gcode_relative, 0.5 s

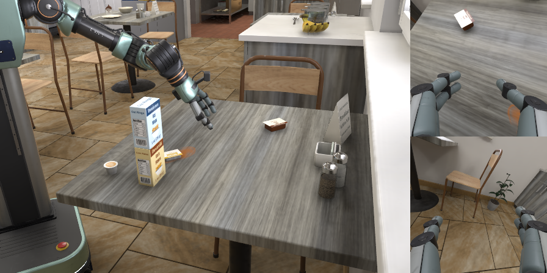R 402 -256 677, 81 48 -34, 58 -72 38, 126, tips 0 -75 146, 12 74 147, -12 74 147. L 467 611 813, 13 53 -84, 88 -45 -15, 63, tips 0 41 145, 12 -40 146, -12 -40 147. Camera 1426 164 1252, -82 37 -43, 42 91 -3

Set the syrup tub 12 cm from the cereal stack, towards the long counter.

T1 G91 G1 X0.4 Y0.7 Z-39.9
T2 G91 G1 X0.0 Y0.0 Z0.0 A0.0 B0.0 C0.0 S63.4
